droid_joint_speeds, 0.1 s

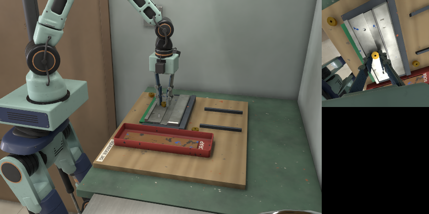R joints -38 22 -14 118 9 41 113, 408 185 78, 0 1 -100, 100 -9 0, 23. Torso joints 415. Base. Camera 715 -981 644, -24 86 -44, 96 26 0

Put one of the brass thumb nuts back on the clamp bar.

[-0.43, 0.05, -0.49, 0.01, 0.28, 0.02, 1.93, 0.90, 0.000, 0.000, 0.000, 0.00]
